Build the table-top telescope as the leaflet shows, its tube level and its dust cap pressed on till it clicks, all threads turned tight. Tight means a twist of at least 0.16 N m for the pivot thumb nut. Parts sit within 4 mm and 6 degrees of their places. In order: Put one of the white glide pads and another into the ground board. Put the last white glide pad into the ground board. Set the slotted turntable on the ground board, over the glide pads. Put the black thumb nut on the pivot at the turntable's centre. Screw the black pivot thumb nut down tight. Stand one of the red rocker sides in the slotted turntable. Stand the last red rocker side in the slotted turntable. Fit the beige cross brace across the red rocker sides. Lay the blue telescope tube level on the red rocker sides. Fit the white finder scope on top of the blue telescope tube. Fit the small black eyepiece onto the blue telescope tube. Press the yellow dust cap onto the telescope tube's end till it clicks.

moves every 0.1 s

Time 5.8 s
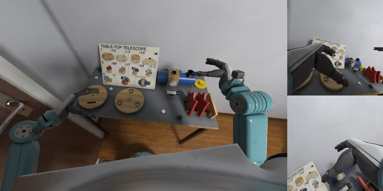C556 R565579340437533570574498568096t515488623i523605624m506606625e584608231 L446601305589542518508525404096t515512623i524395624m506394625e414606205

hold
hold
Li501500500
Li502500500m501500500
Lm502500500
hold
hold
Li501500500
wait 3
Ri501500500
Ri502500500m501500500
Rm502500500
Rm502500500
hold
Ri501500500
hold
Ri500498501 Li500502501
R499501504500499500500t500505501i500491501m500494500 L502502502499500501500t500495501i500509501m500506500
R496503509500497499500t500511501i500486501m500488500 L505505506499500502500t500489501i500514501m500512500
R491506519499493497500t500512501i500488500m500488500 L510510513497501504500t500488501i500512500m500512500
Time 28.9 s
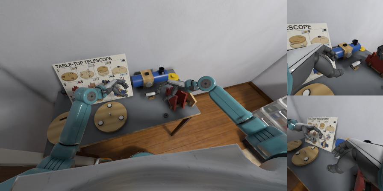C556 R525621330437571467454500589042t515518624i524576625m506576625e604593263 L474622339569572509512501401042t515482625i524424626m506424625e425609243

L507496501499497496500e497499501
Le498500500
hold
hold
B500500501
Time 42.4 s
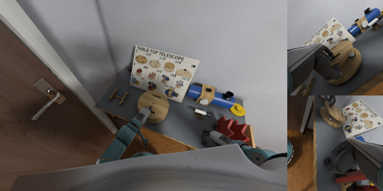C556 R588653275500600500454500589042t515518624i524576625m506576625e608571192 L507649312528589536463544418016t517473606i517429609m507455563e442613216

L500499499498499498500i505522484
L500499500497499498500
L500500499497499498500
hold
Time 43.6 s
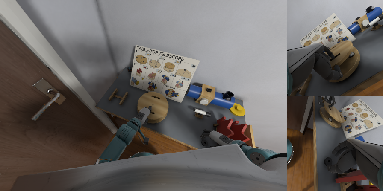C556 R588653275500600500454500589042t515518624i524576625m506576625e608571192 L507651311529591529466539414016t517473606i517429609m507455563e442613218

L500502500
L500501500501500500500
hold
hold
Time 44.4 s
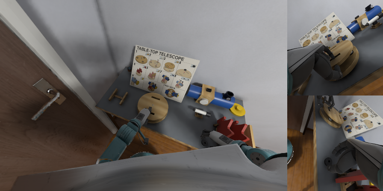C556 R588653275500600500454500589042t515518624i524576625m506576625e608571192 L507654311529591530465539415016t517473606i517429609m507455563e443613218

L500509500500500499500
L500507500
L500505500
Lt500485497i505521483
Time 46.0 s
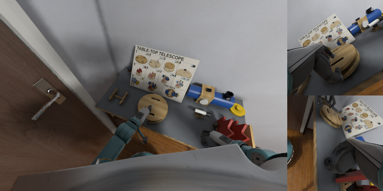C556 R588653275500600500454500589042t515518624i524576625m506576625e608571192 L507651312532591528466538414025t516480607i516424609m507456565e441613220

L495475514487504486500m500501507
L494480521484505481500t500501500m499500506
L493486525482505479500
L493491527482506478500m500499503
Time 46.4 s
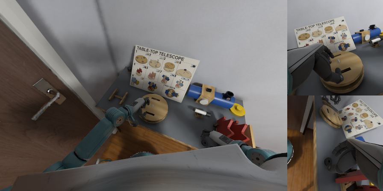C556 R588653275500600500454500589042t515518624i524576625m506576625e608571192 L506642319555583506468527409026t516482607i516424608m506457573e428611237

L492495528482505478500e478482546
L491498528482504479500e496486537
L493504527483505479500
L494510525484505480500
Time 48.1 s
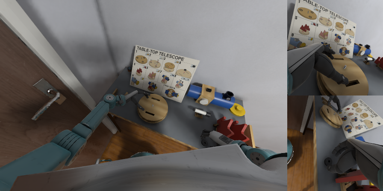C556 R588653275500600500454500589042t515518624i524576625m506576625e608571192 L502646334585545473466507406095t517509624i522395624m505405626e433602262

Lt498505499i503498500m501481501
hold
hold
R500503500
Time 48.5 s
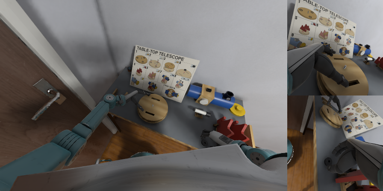C556 R588653275500600500454500589042t515518624i524576625m506576625e608571192 L502646334585546473466507406096t515512623i524394624m506394626e433602262

R500507500
R500513500
R499516500
R500514500
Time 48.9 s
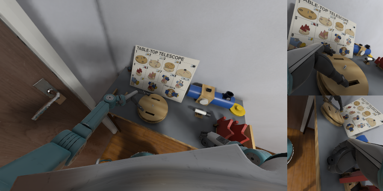C556 R587659275500600500454500589042t515518624i524576625m506576625e608574193 L502646334585546473466507406096t515513623i524394624m506394626e432602262

R500509500
R500504500
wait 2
R500500500t500504500i500497500m500497500
Rt500506500i500495500m500495500
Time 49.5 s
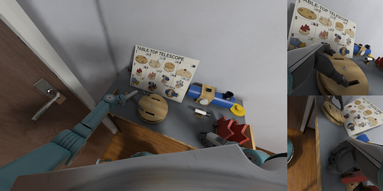C556 R588661275500600500454500589041t515519624i524575625m506575625e607575194 L502646334585546473466507406096t515513623i524394624m506394626e433602262

Ri500495500m500495500
Rt500504500i500495500m500495500
Rt500503500i500495500m500495500
Rt500503500i500495500m500495500
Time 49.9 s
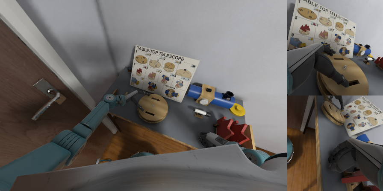C556 R588661275500600500454500589029t515525624i524568626m506569626e607575194 L502646334585545473466507406096t515513623i524394624m506394626e433602262

Rt500504500i500494500m500495500
Rt500501500i500499500m500499500
Rt500506499i499498499m500498499
Rt501512497i499495498m500495498
R500499500t501515496i499493498m500494497
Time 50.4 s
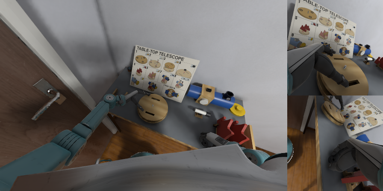C556 R588661275500600500454500589025t515526624i524566625m506566626e607575194 L502646334585545473466507406096t515513623i524394624m506394626e433602262

R500494500m500494497
R499488502500497500500t501514496i499492498m500492497
R493482512500488500500
R485478524500476500500
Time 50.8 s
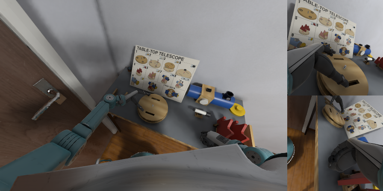C556 R587657275500600500450500587024t516527624i524566625m506566625e611572197 L502646334585545473466507406096t515513623i524394624m506394626e433602262

R476479535500464500500e543492562
R470482541500458501500e538497580
R472487538500460501500e527496582
R477490532500464500500e511503569
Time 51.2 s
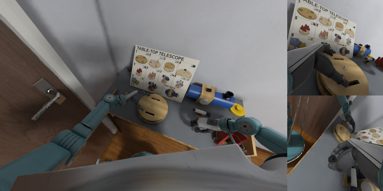C556 R575648292500600500410500543024t516526624i524565625m506566625e627570227 L502646334585546473466507406096t515513623i524394624m506394626e432602261

R479492529500466500500e493522551
R477492528500465500500e482533546
R475492528500464501500e476531550
R474492529500463501500e470527555
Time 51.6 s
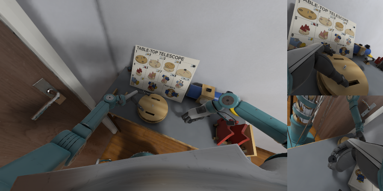C556 R565645304500600500400500492024t516526624i524565625m506566625e621581249 L502645334585546473466507406096t515513623i524394624m506394626e432602262

R471492531500459500500
R468491533501455500500
R464490534501452500500
R459490532500451500500e441495568
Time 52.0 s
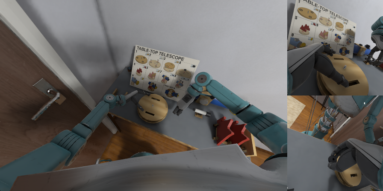C556 R551642317499600500426499432024t516526624i524565625m506566625e601588276 L502646334585546473466507406096t515513623i524394624m506394626e432602262

R455490530500450500500e440478568
R453491528501450500500e437465563
R451493523501451500500e430464550
R449496517501454500500e424468534
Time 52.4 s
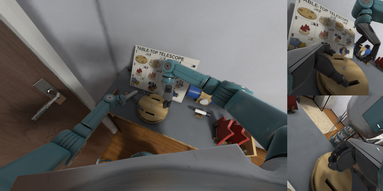C556 R531639329499600499492499400024t516526624i524565625m506566625e573576302 L502646334585546473466507406096t515513623i524394624m506394626e432602262

R454503508501461500500e431477518
R463510501501469500500e443488504
R478515498501480500500
R491514499501490500500
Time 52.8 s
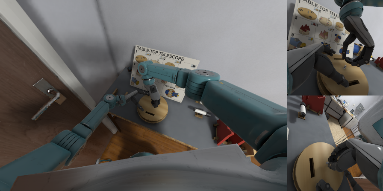C556 R515642331500600499538499408024t516526624i524565625m506566625e548570306 L503645334585545473466507406096t515513623i524394624m506394626e433602262

R499509499
Rm500493498
hold
hold
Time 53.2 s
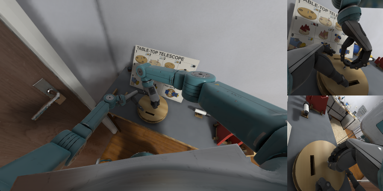C556 R515644330500600500541500409024t516527624i524565625m507566625e546571306 L502645334585546473466507406096t515513623i524394624m506394626e432602262

R500504500 L500502500
R501508500 L500504500
R501509499 L500506500
R501509500 L500508500
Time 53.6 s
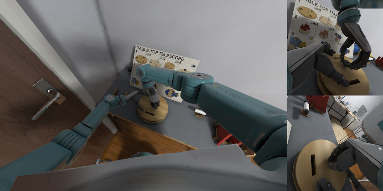C556 R515646330500600500541500409024t516527624i524565625m507566625e545572305 L502647334585545473466507406096t515513623i524394624m506394626e433602262

R501508500 L500509500
R500505500500502500500 L500509500
R500503500500512500500 L501507501
R501502500500526500500 L500506501
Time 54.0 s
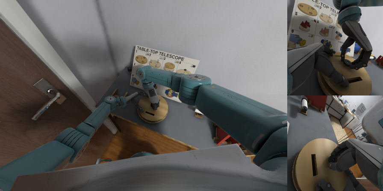C556 R515649330500600500538500407024t515527624i524565625m507566625e544573304 L503650334585545473466507406096t516513623i524394624m507394626e436601264

R501502500500539500500 L500505500t499499500
R501502500500547500500 Lm498499499
R501502500500551500500e550511497 Lm498498499
R501502500500553500500 Lt496497501
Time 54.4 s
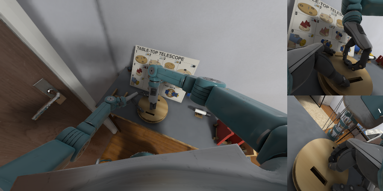C556 R515649330500600500471500404024t515526624i524565625m507566625e559576304 L502651335585545473466507406096t518514622i524394624m508394625e437601265

R501502500500553500500 Lm497498500
R501502500500552501500 Lt495497501
R501502500500552501500e551510477 Lm496498500
R501502500500552501500 Lt494497500
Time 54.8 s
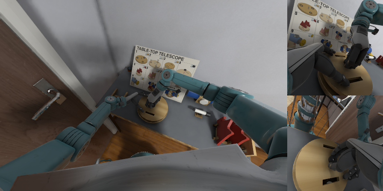C556 R515649330501600501418501443024t515526624i524565625m507566625e582582297 L503651335585545473466507406096t518513623i524394624m508394625e437601265

R501502500500552501500
R501502500499550501500 Lm496499500
R501502500499548501500t503515497m499493498e522511475 Lt494496501
R500503499500546500500
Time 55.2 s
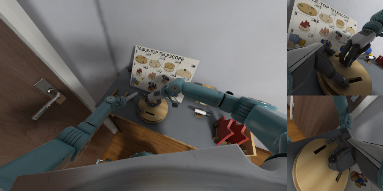C556 R515649330500600500401500514024t515527624i524565625m507566625e595585287 L503651335585545472466507406096t517513622i524394624m507394625e437601265

R500503499500547500500 Lt493496501
R500502499500550500500 Lt493496500
R500502500500552501500
R500502500500553501500 Lt493495500
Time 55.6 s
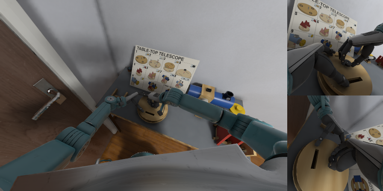C556 R515649330500600500442500581024t515527624i524565625m506566625e592596274 L503650335585545473466507406096t516513623i524394624m507394625e437601265

R500502500500553500500 Lt491495501
R500503500500553499500
R500502500500547499500 Lt492494501m496498501
R500502500500539500500
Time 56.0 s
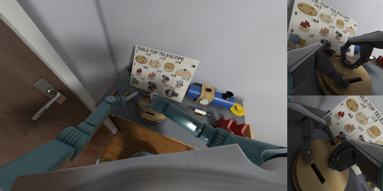C556 R515649330500600500512500599024t515527624i524565625m506566625e573607265 L503650335585545472466507406096t516513623i524394624m506394625e437601265

R500502500500526500500 Lt492495500
hold
R500502500500503499500 Lm496498499
Lt492495500
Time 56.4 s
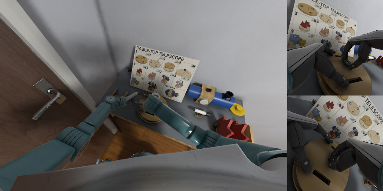C556 R515649330500600500535500594024t516527624i524565625m506566625e565609264 L503650335585545473466507406096t516513623i524394624m506394626e436601265

Lt492494500
hold
Lt491494500
Lt490495500
Lt489496499
Lt490496499m497499500
hold
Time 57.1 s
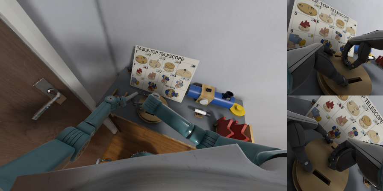C556 R515649330501600500535500594024t516527624i524565625m506566625e565609264 L503650335585545472466507406096t515510622i524394624m506393625e436601265

Lt492496500
Lt495497500
hold
Lt499497500
Lt496497500
Lt501498500
Lt496498500
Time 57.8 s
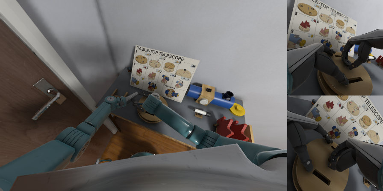C556 R515649330501600500535500594024t516527624i524565625m506566625e565609264 L503650335585545473466508406096t518509622i524394624m507394625e437601264

Rt501509498i499495499m500495499 Lt495498500
Rt500502500i500499500m500499500 Lt495498500m497498499
Rt500499500i500501500m500501500 Lt495498500
Rt500499500i500501500m500501500
R500502500500496501500t500498500i500502500m500502500 Lt496498500
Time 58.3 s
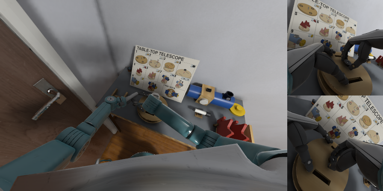C556 R515649330501600500535500594027t515525625i525567626m506568626e565609264 L503650335585545473466508406096t517509623i524394624m507393625e437601264

R501500500500485501500t500498500i500502500m500503500e520497503 Lt495498500m496499500
R502498500500472500500t500497500i500503500m500504500 Lt497499500
R501498501500460500500 Lt495499500
R500499501500452500500i500502500
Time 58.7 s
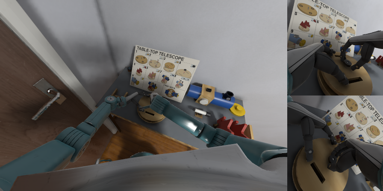C556 R515649330500600500497500600033t515522625i525570626m506572626e578606266 L503650335585545473466508406096t517509623i524394624m507393625e437601264

R500500501500449500500i499501500e547473522 Lt496499500m496499501
R500500501499448501500 Lt497499500
R501500501499448501500 Lt495498500
R500500501499449501500 Lt496499500
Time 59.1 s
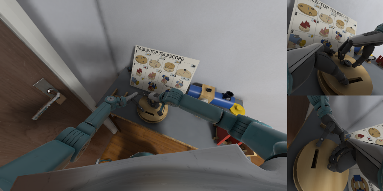C556 R515649330501600500435501576035t515522625i524571626m506572626e594593277 L503650335585545473466508406096t517509623i524394624m506394626e437601264

R500500502499452501500 Lt497499500
R501499503500455500500 Lt495499500
R501499503500455500500 Lt496499500
R499500502499454501500
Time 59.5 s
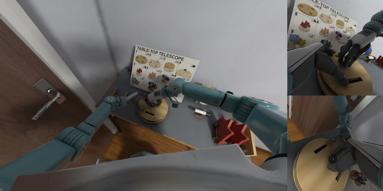C556 R515649330501600501401501516035t515522625i524571626m506572626e594583289 L503650335585545473466508406096t517509623i524394624m506394626e437601264

R498500501499452501500 Lt497499499
R498499500500449500500 Lt500499499m497498499
R499499500500448500500 Lt497498500
R499500500500448500500 Lt495498500
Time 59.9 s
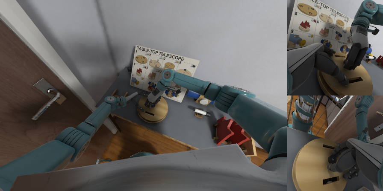C556 R515648330500600500416500446035t515522625i524571626m506572626e577580299 L503650335585545473466508406096t518509622i524394624m507394625e437601264

R499501500500448500500 Lt495498500
R499501500500448499500e444483515 Lt497498500m496499500
R499500500500448499500 Lt495498500
R500500501501449499500 Lt499499500
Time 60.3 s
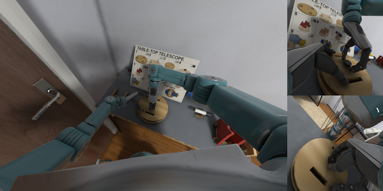C556 R514648330499600500477500403035t515522625i524571626m506572626e554574305 L503650334585545473466508406096t517509622i524394624m507393625e436601264

R500500500501455499500 Lt495498500
R500501500500463499500 Lt496498500
R501501501500476499500 Lt495498500
Lt495498500
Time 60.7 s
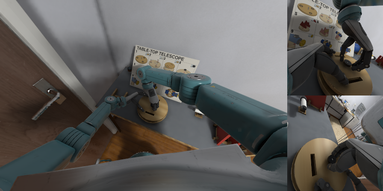C556 R515648330500600499540500408035t515522625i524571626m506572626e543572304 L503650334585545473466508406096t517509622i524394624m507393625e437601264

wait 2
Lt497498500
Lt496498500m496499501
Lt495498500
Lt497498500
R500501501
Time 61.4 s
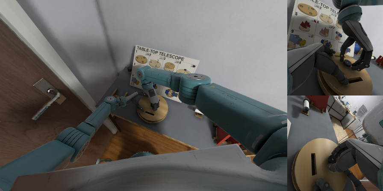C556 R515648330500600500541500409035t515522625i524571626m506572626e543572304 L503650335585545473466508406096t517509622i524394624m507394626e436601264

Lt495498500
Lt499499500
Lm496499499
Rt500505500i500495500m501495500 Lt495498500
Rt500506500i500494500m501494500
Rt500506500i500494500m500494500
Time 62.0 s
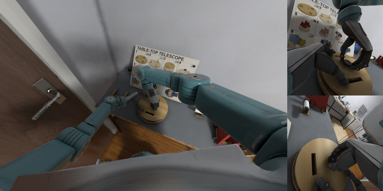C556 R515648330500600500541500409028t515525625i524568626m507568626e542572304 L503650334585545473466508406096t517509622i524394624m506393625e436601264

Rt500500499i500499499m500493499
R500500500500503500500t500505499i500496499m500497499 Lt497499500
R500501501500515500500t500511497i499494498m500496497
R500501501500529500500t501513498m499496498 Lt495498500m496500500
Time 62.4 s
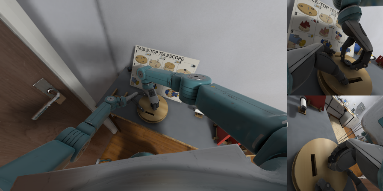C556 R515649330500600500532500405025t515526624i524566625m507566626e544572304 L503650335585545473466508406096t517509622i524394624m506393625e436601264

R500500501500540500500m499495498e529503503 Lt497499500
R500500501500548500500t502511498 Lt496499500
R500500500500551500500t502511497i499494499m500495498 Lt499499500
R500500500500551501500t502512497i499493499m500494498e556511492 Lt496498500
